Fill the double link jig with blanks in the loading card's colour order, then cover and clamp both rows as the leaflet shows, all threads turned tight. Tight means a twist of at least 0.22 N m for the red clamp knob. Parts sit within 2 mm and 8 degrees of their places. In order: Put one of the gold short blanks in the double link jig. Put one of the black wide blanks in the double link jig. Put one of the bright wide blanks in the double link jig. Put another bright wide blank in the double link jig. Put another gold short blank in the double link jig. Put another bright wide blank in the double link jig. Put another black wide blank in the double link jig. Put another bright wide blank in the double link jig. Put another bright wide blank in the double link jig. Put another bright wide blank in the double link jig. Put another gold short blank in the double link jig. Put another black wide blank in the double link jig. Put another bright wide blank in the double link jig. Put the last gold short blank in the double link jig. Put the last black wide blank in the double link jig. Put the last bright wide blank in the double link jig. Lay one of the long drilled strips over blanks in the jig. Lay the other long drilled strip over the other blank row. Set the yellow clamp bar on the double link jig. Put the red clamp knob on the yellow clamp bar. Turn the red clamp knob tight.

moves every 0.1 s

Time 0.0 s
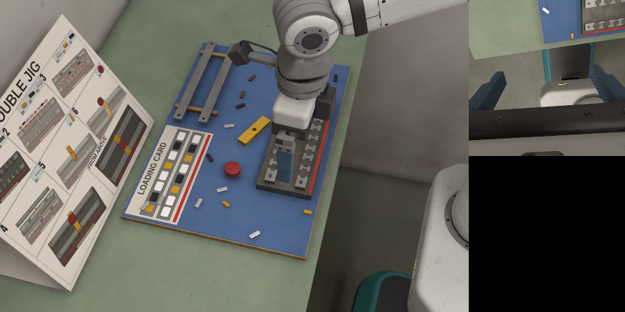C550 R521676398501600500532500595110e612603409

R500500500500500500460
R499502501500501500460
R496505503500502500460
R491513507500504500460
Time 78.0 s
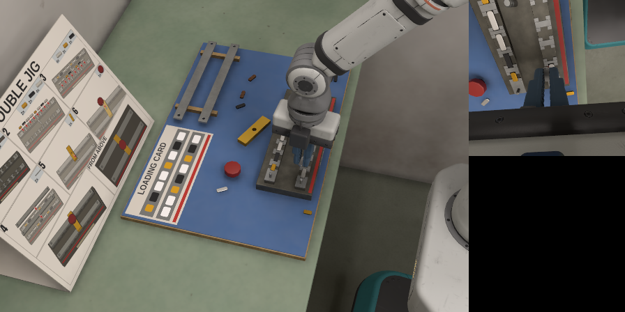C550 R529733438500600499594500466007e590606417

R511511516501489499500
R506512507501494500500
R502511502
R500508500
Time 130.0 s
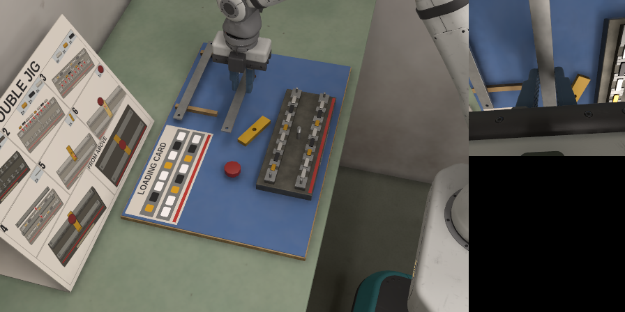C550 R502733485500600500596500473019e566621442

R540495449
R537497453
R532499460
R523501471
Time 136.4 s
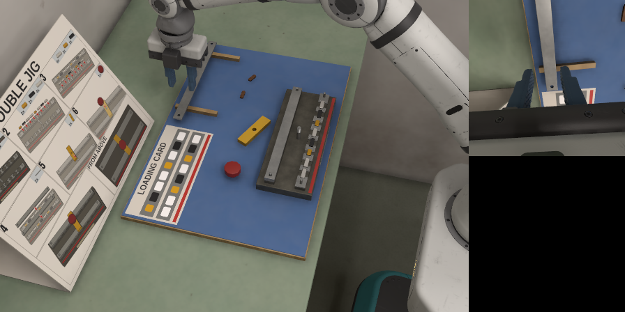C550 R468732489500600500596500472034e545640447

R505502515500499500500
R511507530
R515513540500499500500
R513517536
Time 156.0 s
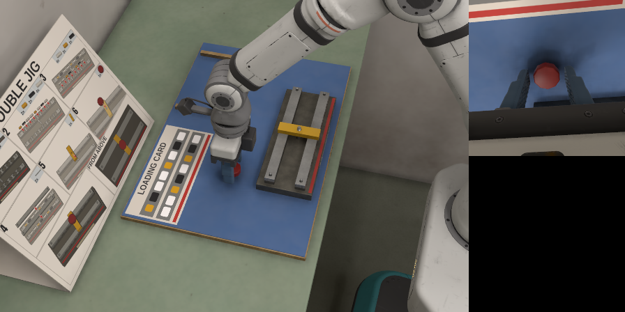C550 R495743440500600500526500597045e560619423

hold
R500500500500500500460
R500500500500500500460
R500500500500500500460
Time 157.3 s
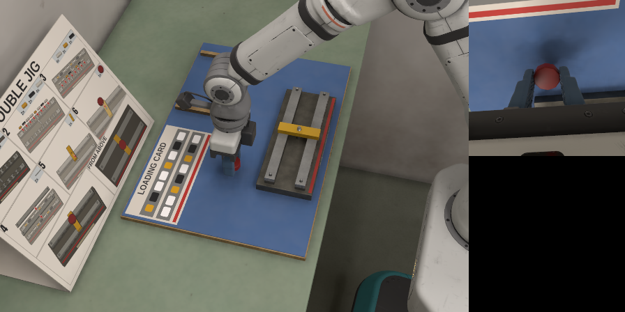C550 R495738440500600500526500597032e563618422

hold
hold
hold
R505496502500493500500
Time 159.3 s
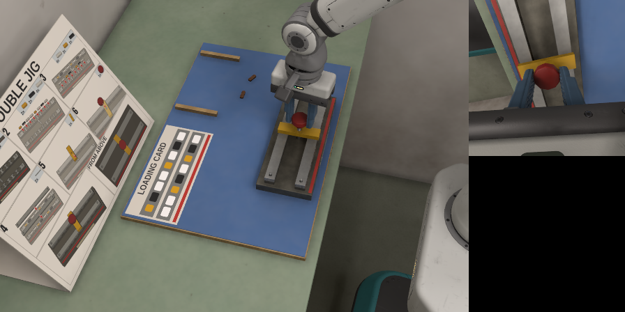C550 R528729459500600500408500539032e588607424

hold
hold
R500502500
R500504500
R500504500
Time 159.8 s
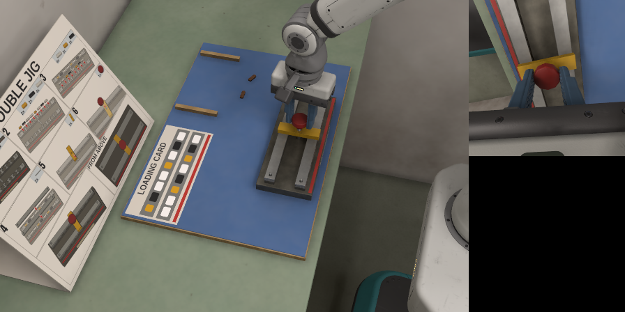C550 R528729459500600500408500539032e587607425

R500503500
R500503500
R500503500
R500502500
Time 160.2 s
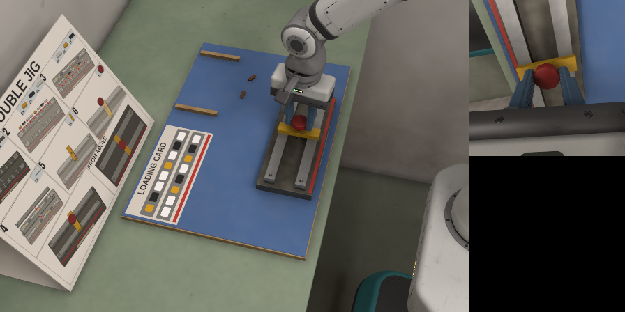C550 R528731459500600500408500539032e587608425

R500503500
R500500500
hold
hold
hold
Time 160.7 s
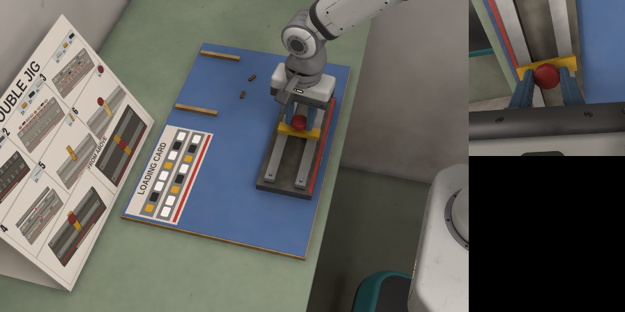C550 R528731459500600500408500539032e587608425

hold
hold
R500500500500521500500
R500501500500542500500
R500501500500552501500
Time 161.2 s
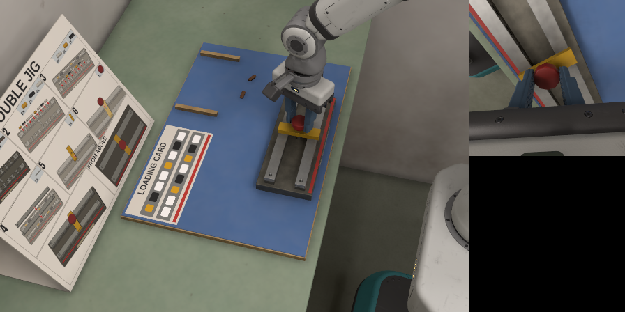C550 R528731459500600500429500570032e587608425

R500501500499553501500
R500501500499553501500
R500501500500553500500
R500501500500553500500
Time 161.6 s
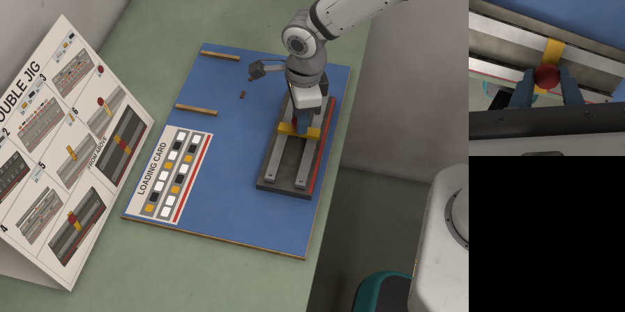C550 R528731459500600500486500599032e587608425

R500501500500554500500
R500501500500554500500
R500501500499553500500
R500501500499553501500
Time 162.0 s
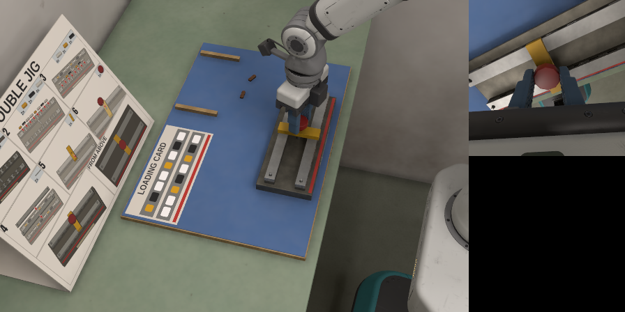C550 R528731459500600500566500575032e587608425

R500501500500554501500
R500501500500554501500
R500501500499553501500
R500501500499553501500
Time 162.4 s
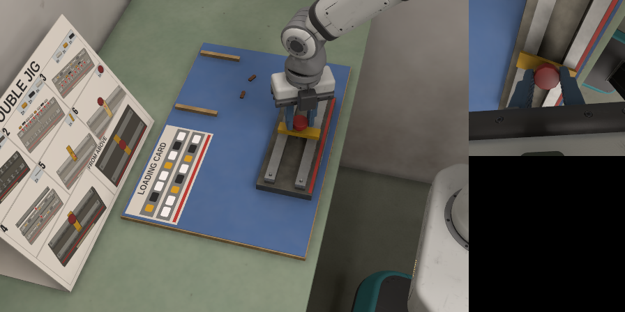C550 R528731459501600500600499510032e587608425

R500501500499553501500
R500501500500553501500
R500501500500554501500
R500501500500554501500
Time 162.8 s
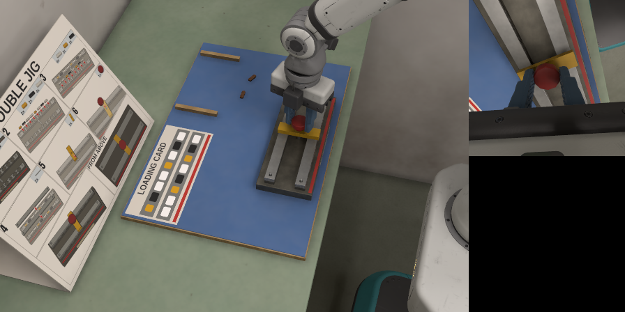C550 R528731459501600500579499438032e586608425

R501501500500553501500
R501501500500553501500
R501501500500554501500
R501501500500554500500
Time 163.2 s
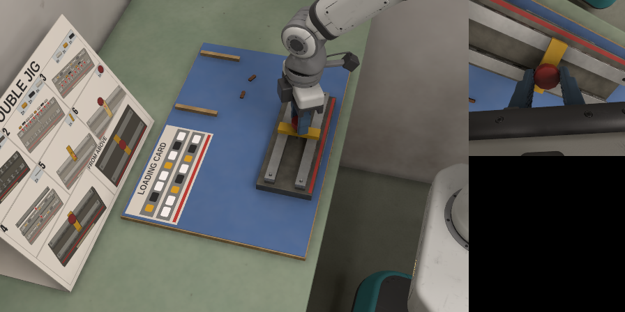C550 R528731459500600500515500401032e587608425

R501501500500550500500
R501501500500532500500
R501501500500513500500
hold
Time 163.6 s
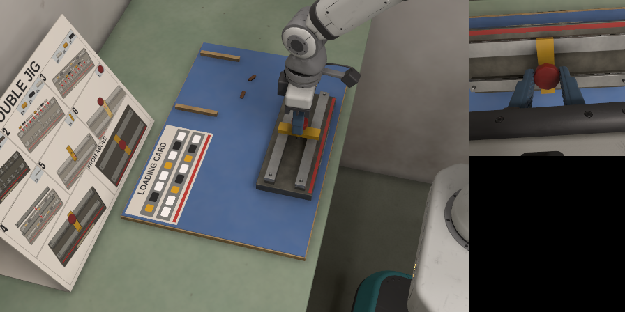C550 R528731459500600500476500403032e587608425

hold
R500500500500500500500
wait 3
R500500500500500500510
hold
hold
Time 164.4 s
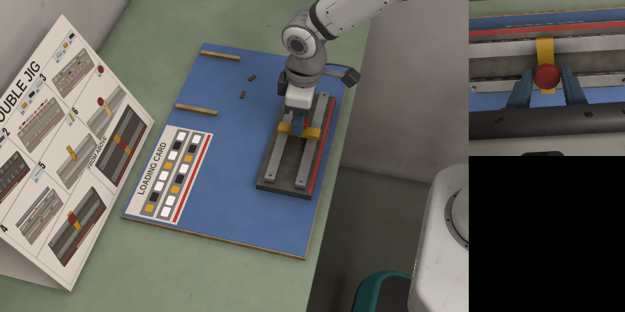C550 R528731459500600500476500403040e587608425

hold
R500500500500498500500
R500500500500481500500
R501500500501460500500
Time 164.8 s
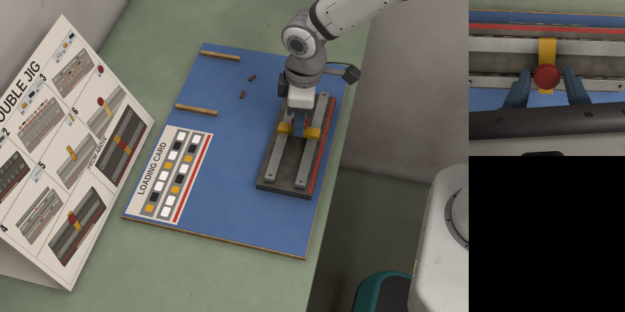C550 R528731459500600500493500400042e587608425

R501500500501447500500
R500500500500444500500
R500500500500443499500
R500500500500443500500
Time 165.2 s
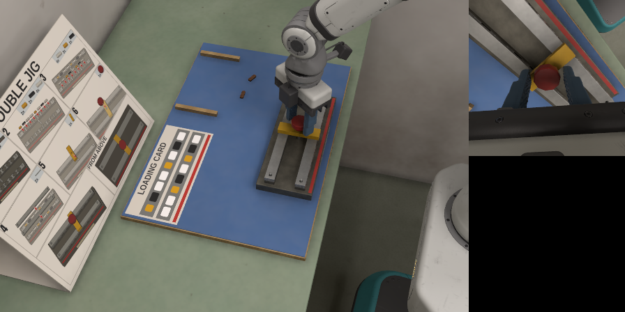C550 R529731459500600500567500426042e587608425

R500500500500443500500
R500500500500444500500
R500500500501444500500
R500500500501443500500
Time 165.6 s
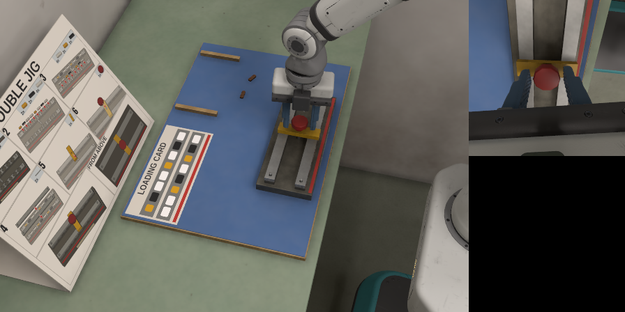C550 R528731459500600500600500496042e587608425

R500499500500443500500
R500500500500443499500
R500500500500443500500
R500500500501443500500
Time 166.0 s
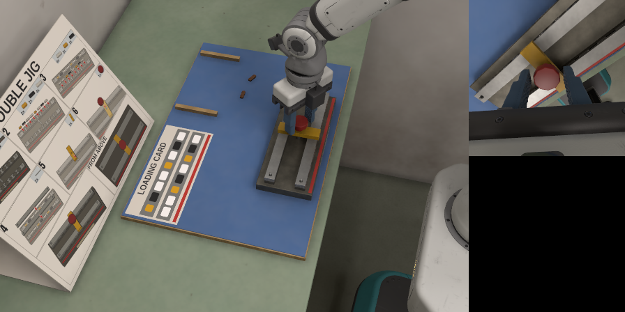C550 R528731459500600500571501570042e587608425

R500499500501444500500
R500500500501444499500
R500500500500443499500
R500500500500443500500
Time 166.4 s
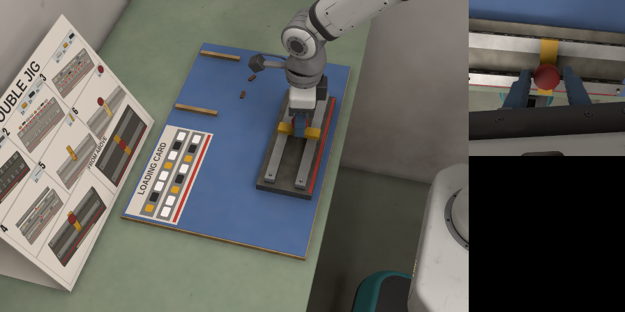C550 R528731459500600500499500600042e586608425

R500500500500443500500
R501500500500443500500
R500500500500443500500
R500499500501444500500
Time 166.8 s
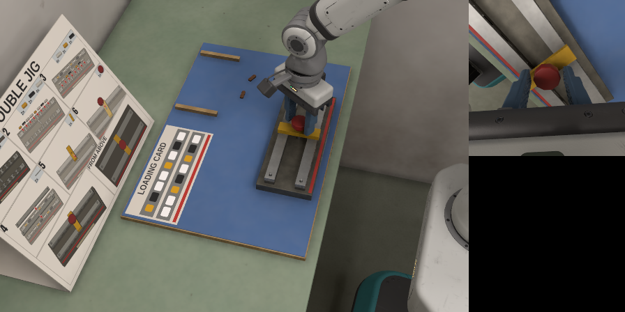C550 R528731459500600499427500568042e586608425

R500499500501444500500
R500500500501443500500
R500500500500443500500
R500500500500443500500
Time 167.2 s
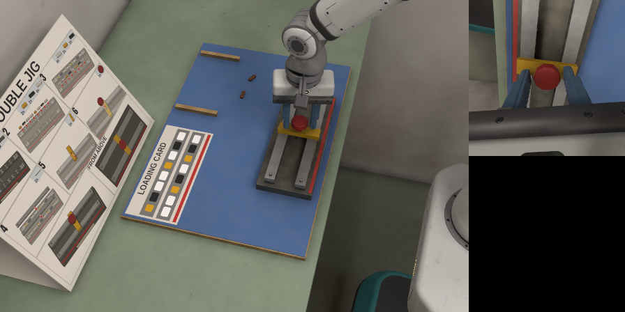C550 R528731459500600500400500494042e587608425

R500500500500444500500
R500500500501445500500
R500500500501461500500
hold
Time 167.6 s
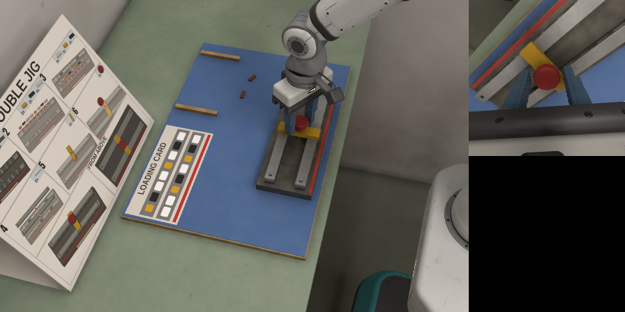C550 R528731459500600500424500435042e587608425

R500500500500497500500
R500500500500500500460
R500499500500500500460
R500499500500500500460
R500500500500500500462
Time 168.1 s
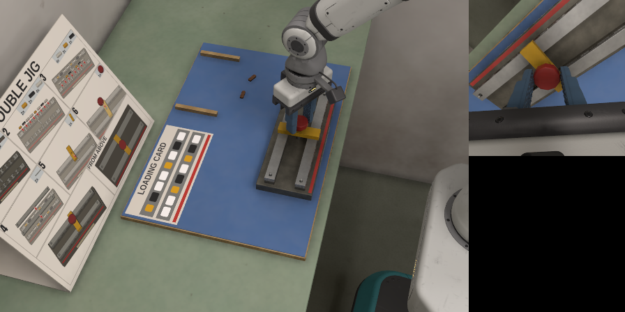C550 R528731459500600500424500435033e587608425

hold
hold
R500500500500502500500
R500500500500518500500
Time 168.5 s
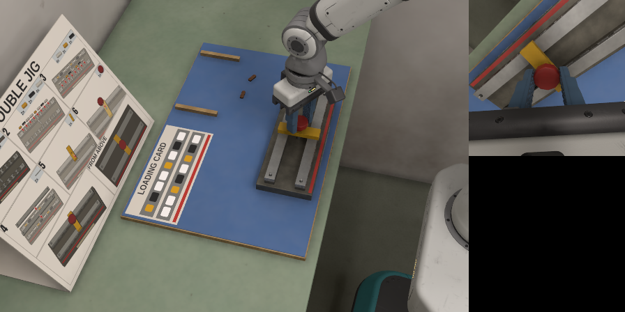C550 R528731459500600500422500437032e587608425

R500500500499540500500
R500500500499553500500
R500500500500556500500
R500500500500557500500
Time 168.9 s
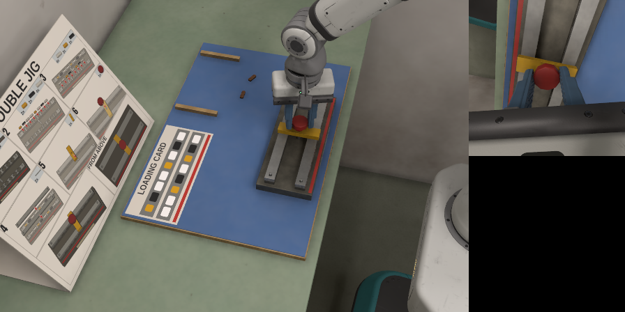C550 R528731459500600500400500506032e586608425

R500500500500557501500
R500500500500557501500
R500500500500557501500
R500500500500557501500
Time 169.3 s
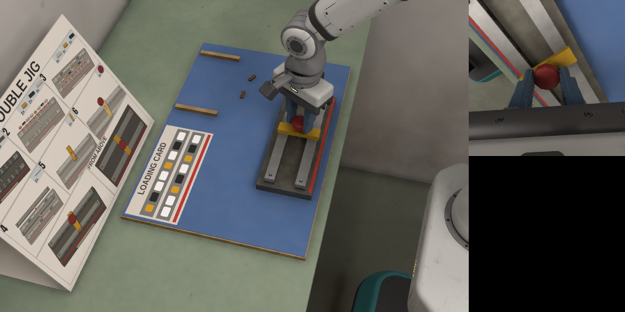C550 R528731459501600500435500576032e586608425

R500500500500557501500
R500500500500557501500
R500500500500557501500
R500500500500557501500
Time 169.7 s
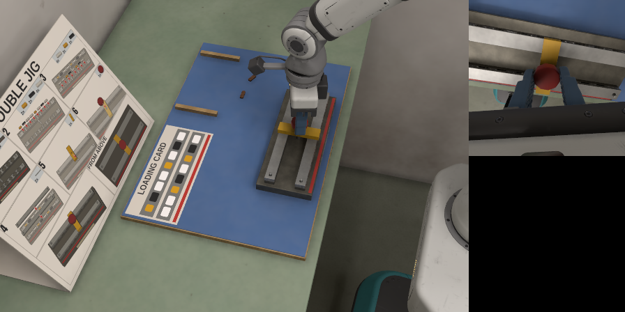C550 R528731459500600500501500600032e586608425

R500500500500557500500
R500500500500557500500
R500500500500557500500
R500500500500557501500
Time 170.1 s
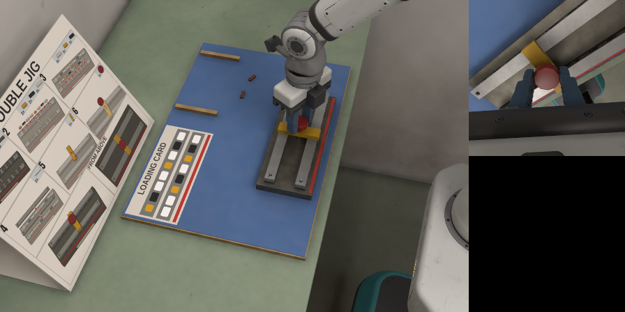C550 R528731459500600500579499561032e586608425

R500500500500557501500
R500500500499557501500
R500500500499557501500
R500500500499557501500
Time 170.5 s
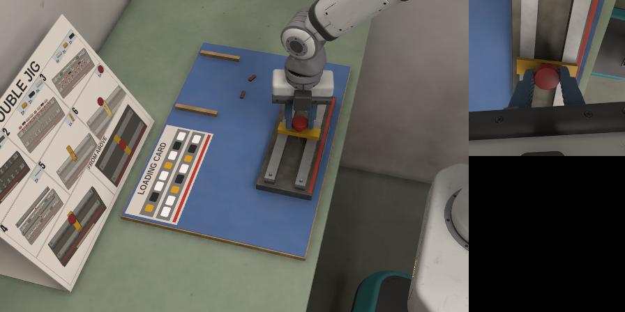C550 R528731459501600500599499484032e586608425

R500500500500557501500
R500500500500557501500
R500500500500557501500
R500500500500557501500
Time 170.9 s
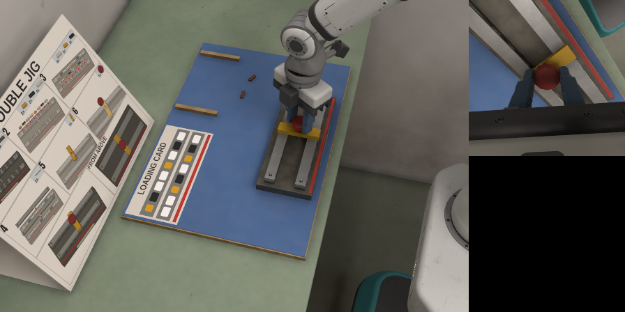C550 R528731459501600500557499418032e586608426

R500500500500556501500
R500500500500556501500
R500500500500556500500
R500500500500539500500
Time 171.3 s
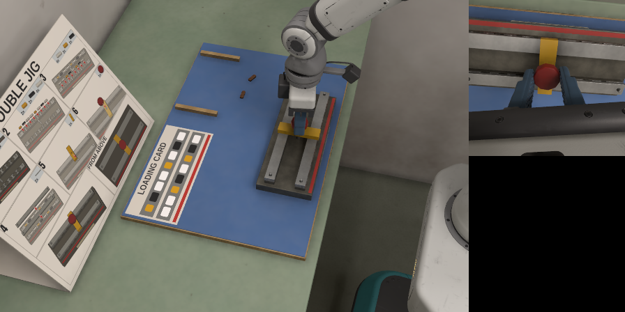C550 R528731459500600500482500402032e586608426

R501500500500517500500
hold
hold
R500500500500500500510
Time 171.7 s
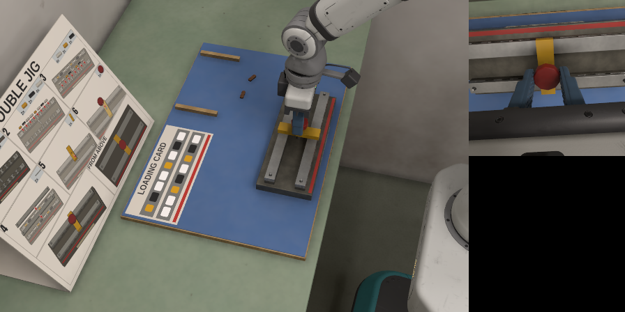C550 R528731459500600500476500403032e586608425

hold
hold
hold
R501500500500498500500
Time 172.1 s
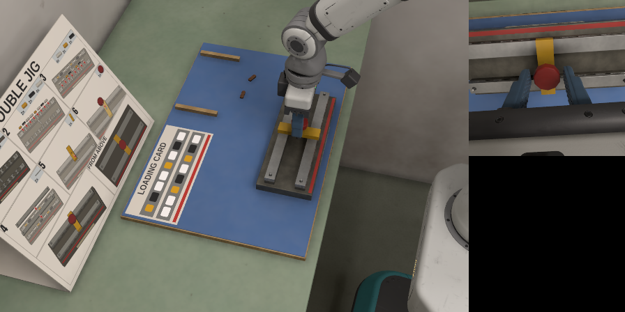C550 R528732459500600500476500403042e586608426

R500500500500482500500
R500500500501461500500
R500500500501447500500
R500499500500443500500
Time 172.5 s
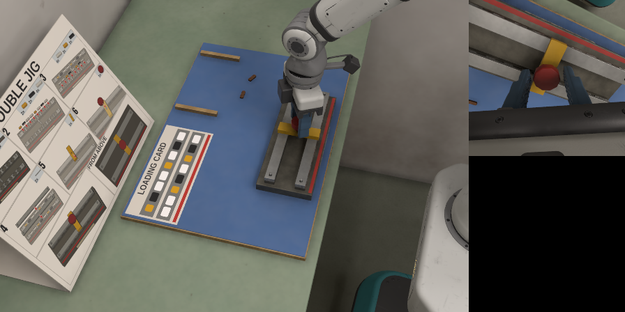C550 R529732459500600500531500405042e586608425

R500499500500443500500
R500500500500444500500
R500500500501444500500
R500500500501443499500
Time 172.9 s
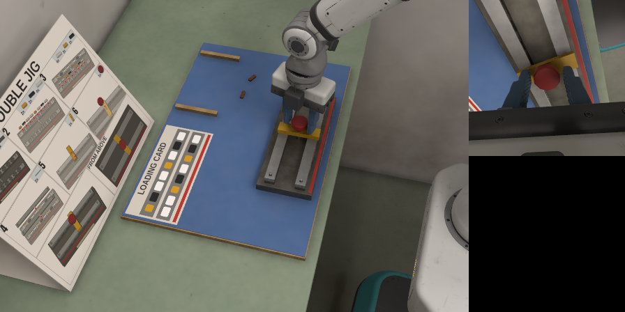C550 R528732459500600500590501456042e587608425

R500500500500443499500
R500500500500443499500
R500500500500443500500
R500500499500443500500
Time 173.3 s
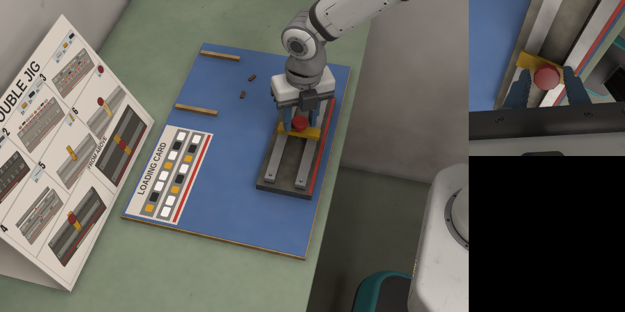C550 R528732459500600500593500535042e586608425

R500500500500444500500
R500500500500444500500
R500499500500443500500
R501499500501443500500
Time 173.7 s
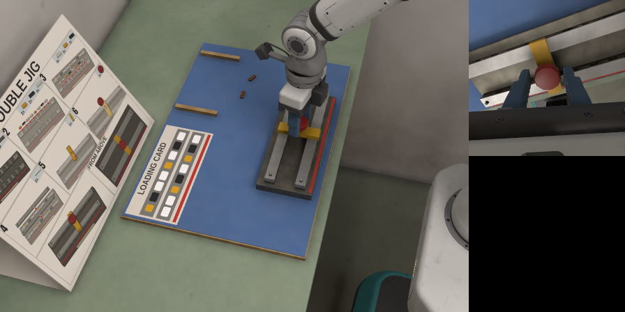C550 R528732459500600500548500588042e586608425

R500500500501443500500
R500500500501443500500
R500500500500443499500
R501500500500444499500
